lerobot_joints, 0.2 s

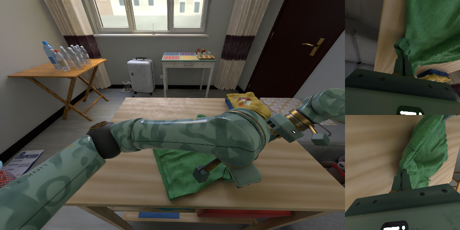R joints 107 75 -92 102 147 -87 46, 504 -316 73, -1 57 -82, 0 82 57, 3. L joints 93 -9 -75 105 98 -112 63, 400 -180 96, 20 -39 -90, 97 20 13, 3. Torso joints 164. Base. Head 0 39. Camera 236 0 425, 78 0 -63, 0 -100 0
{"right_j1.pos": 106.9, "right_j2.pos": 75.5, "right_j3.pos": -92.0, "right_j4.pos": 101.9, "right_j5.pos": 147.2, "right_j6.pos": -87.2, "right_j7.pos": 46.1, "right_grip.pos": 2, "left_j1.pos": 93.2, "left_j2.pos": -8.6, "left_j3.pos": -75.1, "left_j4.pos": 105.0, "left_j5.pos": 97.8, "left_j6.pos": -111.6, "left_j7.pos": 62.9, "left_grip.pos": 3, "t1.pos": 163.5, "forward.pos": 0.0, "left.pos": 0.0, "turn_left.pos": 0.0, "pan.pos": 0.0, "tilt.pos": 39.0}

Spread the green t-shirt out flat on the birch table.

{"right_j1.pos": 106.2, "right_j2.pos": 75.5, "right_j3.pos": -92.0, "right_j4.pos": 101.4, "right_j5.pos": 147.5, "right_j6.pos": -86.7, "right_j7.pos": 44.9, "right_grip.pos": 3, "left_j1.pos": 93.0, "left_j2.pos": -9.8, "left_j3.pos": -76.1, "left_j4.pos": 104.9, "left_j5.pos": 97.0, "left_j6.pos": -111.4, "left_j7.pos": 64.1, "left_grip.pos": 3, "t1.pos": 163.5, "forward.pos": 0.0, "left.pos": 0.0, "turn_left.pos": 0.0, "pan.pos": 0.0, "tilt.pos": 38.9}
